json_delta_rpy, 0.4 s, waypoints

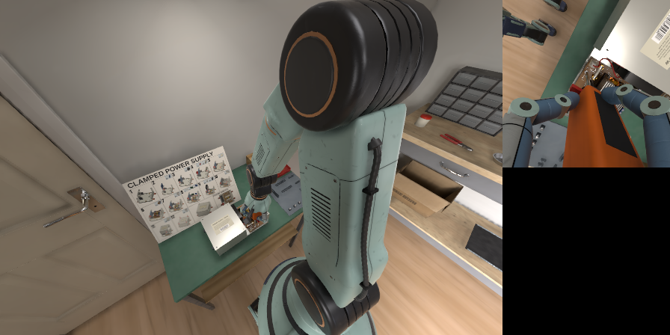R 289 -36 149, 3 2 -100, 100 0 3, 34, tips 0 -16 145, 24 14 145, -28 16 145. Base. Camera 34 165 769, 56 -39 -73, -57 -82 0

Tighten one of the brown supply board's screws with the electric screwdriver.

{"arm": {"position": {"x": -0.8, "y": 0.4, "z": -8.3}, "rotation": {"roll": 0.0, "pitch": 0.1, "yaw": 0.0}, "grip": 0.14, "thumb": {"thumb_x": 0.0, "thumb_y": 26.2, "thumb_z": -16.2}, "index": {"index_x": -36.0, "index_y": -21.0, "index_z": -24.2}, "middle": {"middle_x": 36.0, "middle_y": -20.9, "middle_z": -22.1}}, "base": {"forward": -0.1, "left": -0.2, "turn_left": 0.0}}
